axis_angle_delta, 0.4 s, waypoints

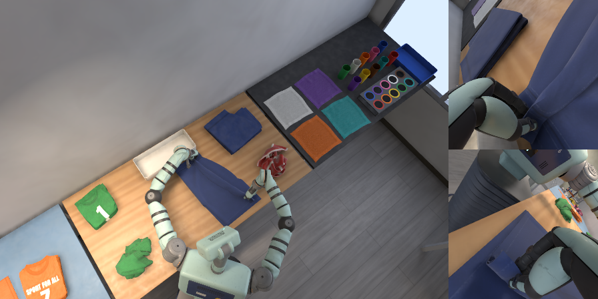R 570 -59 810, -8 6 -99, -85 51 10, 0, tips 9 25 104, 17 36 103, 3 39 106. L 705 337 809, -12 9 -99, -85 51 15, 1, tips 14 -33 104, 17 -48 105, 4 -46 105. Base. Camera 39 33 2662, 39 7 -92, 29 -95 5

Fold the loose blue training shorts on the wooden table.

right position: 0.0 0.0 0.0; gripper: 6.3; thumb: 0.4 -2.7 0.0; index: 0.1 4.2 0.2; middle: 0.0 3.6 0.0
left position: 0.0 0.0 0.0; gripper: 6.5; thumb: -0.1 3.6 0.0; index: 0.1 -3.2 0.0; middle: 0.0 -3.2 0.0
base: 0.0 0.0 0.0
